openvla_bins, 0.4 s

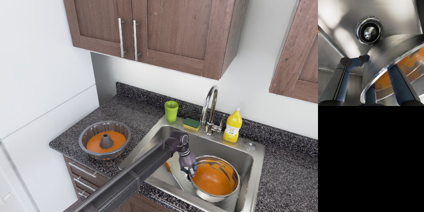R 179 364 1140, 33 84 43, 89 -12 -44, 0, tips 0 -12 145, 5 2 145, -4 1 145. Camera 1759, 1 -83 -56

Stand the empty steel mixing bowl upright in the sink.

128 133 131 128 129 127 52 128 128 128 128 128 128 128 128 128
